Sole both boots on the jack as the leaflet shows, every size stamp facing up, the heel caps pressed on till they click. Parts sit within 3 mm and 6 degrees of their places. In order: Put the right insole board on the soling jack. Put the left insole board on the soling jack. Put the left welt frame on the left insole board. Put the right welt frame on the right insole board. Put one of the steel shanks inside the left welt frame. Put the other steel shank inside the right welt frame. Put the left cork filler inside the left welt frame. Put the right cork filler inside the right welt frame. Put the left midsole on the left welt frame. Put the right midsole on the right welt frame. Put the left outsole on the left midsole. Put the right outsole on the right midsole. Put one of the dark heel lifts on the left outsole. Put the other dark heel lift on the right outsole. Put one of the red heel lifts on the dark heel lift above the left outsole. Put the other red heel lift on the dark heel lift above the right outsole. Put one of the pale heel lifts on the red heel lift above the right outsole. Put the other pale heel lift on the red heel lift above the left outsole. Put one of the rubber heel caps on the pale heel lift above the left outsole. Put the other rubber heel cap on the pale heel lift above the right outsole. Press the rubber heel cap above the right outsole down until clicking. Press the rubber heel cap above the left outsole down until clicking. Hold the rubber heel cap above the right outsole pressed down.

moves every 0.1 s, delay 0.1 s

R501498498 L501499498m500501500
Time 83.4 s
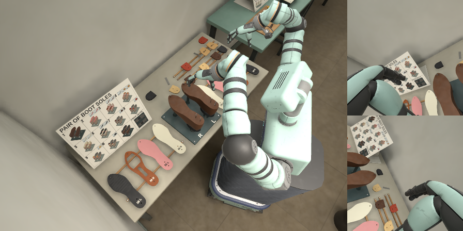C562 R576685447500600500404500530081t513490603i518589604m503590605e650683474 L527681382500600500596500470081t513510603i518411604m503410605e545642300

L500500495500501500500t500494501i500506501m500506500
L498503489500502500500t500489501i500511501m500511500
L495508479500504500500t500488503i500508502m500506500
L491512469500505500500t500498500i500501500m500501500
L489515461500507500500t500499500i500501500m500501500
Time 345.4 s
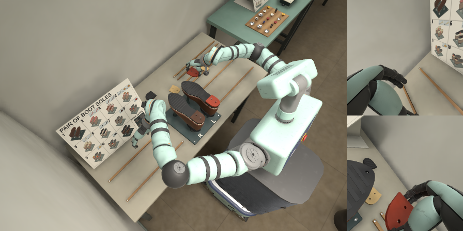C562 R527740447500600501416499555060t513503605i518576605m503576605e611717466 L461734345498600502567500574067t513500605i517421605m504421606e501679291

R502481451499504500500
R502483450500505500500
R502486449500505500500
R502490449499504500500
R503492448499504500500
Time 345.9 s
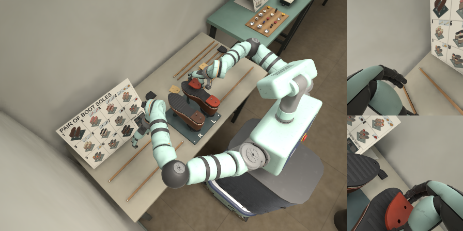C562 R528731417500600501421499562060t513503605i518576605m503576605e595698455 L461734345498600502567499574067t513500605i517421605m504421606e501679291

R503494448499504500500
R502496448500503500500e475479465
R502498449500502500500e477484464
R503500452499502500500e480489465
R503502458
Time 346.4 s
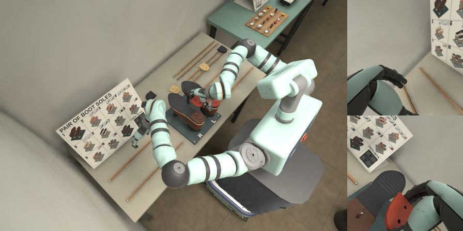C562 R529729388500600501425499567060t513503605i518576605m503576605e582686435 L461734345498600502567499574067t513500605i517421605m504421606e501679291

R503504471
R502505483
R502503493
hold
hold
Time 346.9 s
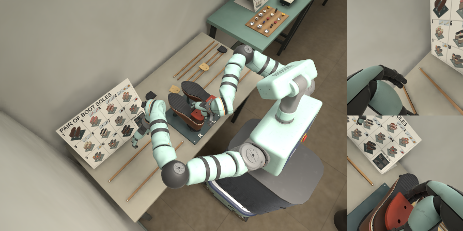C562 R529732377500600500426500567060t513503605i518576605m503576605e579684428 L461734345498600502567499574067t513500605i517421605m504421606e501679292

hold
hold
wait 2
R502498501
hold
hold
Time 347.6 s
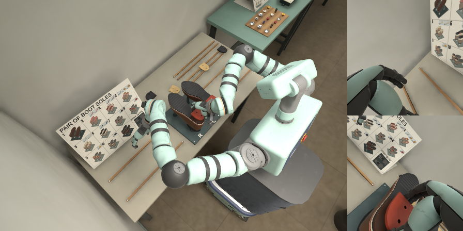C562 R529732377500600500426500567060t513503605i518576605m503576605e579684428 L461734345498600502567499574067t513500605i517421605m504421606e501679292

hold
R501501499501500499500
R501503499502500498500
R501503499502500498500
R501503500
R502504500501500500500
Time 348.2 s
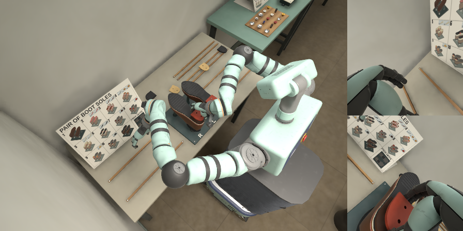C562 R529734377503600503426500567060t513503605i518576605m503576605e579685427 L461734345498600502567499574067t513500605i517421605m504421606e501679292

R502504500
hold
hold
hold
R502502500
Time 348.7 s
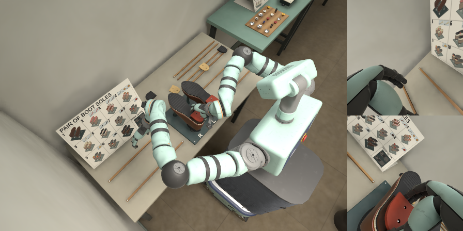C562 R529735377503600503426500567060t513503605i518576605m503576605e578685426 L461734345498600502567499574067t513500605i517421605m504421606e501679292

R502504500
R501505500e500500500
R501505500500500499500e500497498
hold
hold
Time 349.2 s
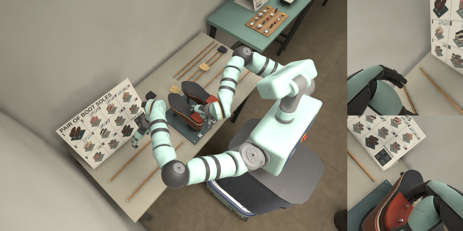C562 R529738377504600503426501567060t513503605i518576605m503576605e578685426 L461734345498600502567499574067t513500605i517421605m504421606e501679292

hold
R502499500t500506500i500496500m500498500
Rt500499500i500499500m500499500
Ri500501500m500501500
Rt500499500i500502500m500502500
Rt500498500i500503500m500503500
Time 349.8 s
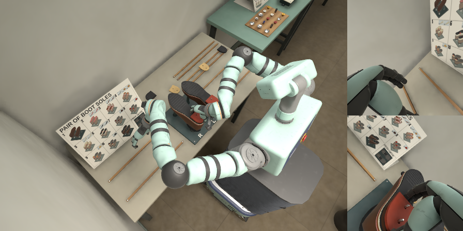C562 R529738377504600503426501567063t513501604i518576605m503577605e578685426 L461734345498600502567499574067t513500605i517421605m504421606e501679292

Rt500498500i500503500m500503500
Rt500496500i500504500m500504500
hold
hold
hold
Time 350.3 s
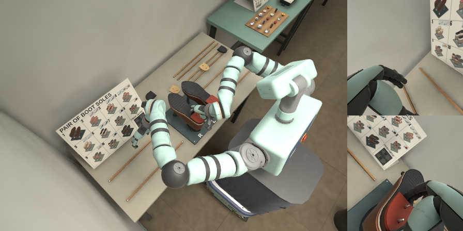C562 R529738377504600503426501567072t513497604i518582605m503582605e578685426 L461734345498600502567499574067t513500605i517421605m504421606e501679292

R501494500
R501487500
R501482499
R501481499
R501485500
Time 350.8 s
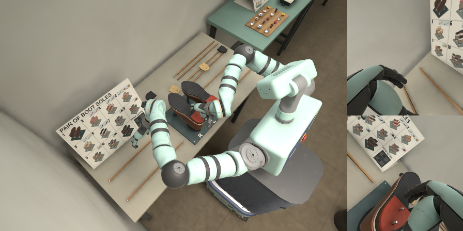C562 R529732376504600503426501567073t513497604i518582605m503582605e579680425 L461734345498600502567499574067t513500605i517421605m504421606e501679292

hold
hold
hold
R503497507t500501500i500499500m500499500
R505495516
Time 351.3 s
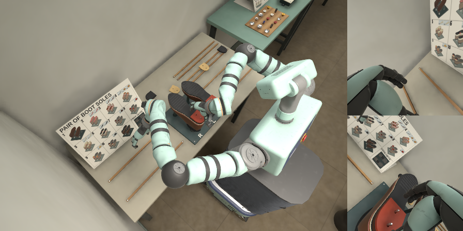C562 R529730378504600503426501567073t513497604i518582605m503582605e580679426 L461734345498600502567499574067t513500605i517421605m504421606e501679292

R506494528e510507526
R508494539e515509534
R509496547500501500500e520511539
R509498551e523515540
R509501552500502501500e525518538
